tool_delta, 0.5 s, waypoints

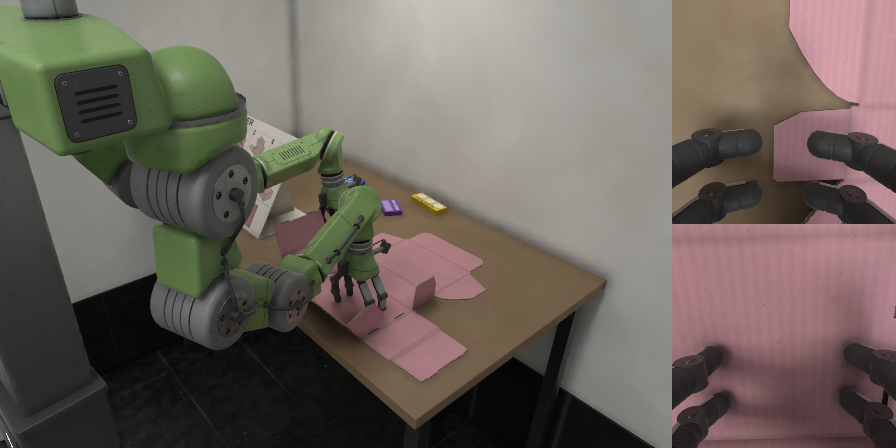R 50 744 963, 1 100 1, 64 0 -77, 80, tips 18 -48 147, 18 48 146, -18 48 147, -18 -47 147. L 16 709 1224, 15 99 -1, 64 -10 -76, 26, tips 18 21 131, 18 -21 131, -18 -21 131, -18 21 131. Base. Camera 1541, 0 49 87, 100 0 0

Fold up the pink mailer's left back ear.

R494506517500500500499t500500500i500500500m500516499r500507501 L495501546500500500499t500500500i500500500m500500500r500500500 B500500500
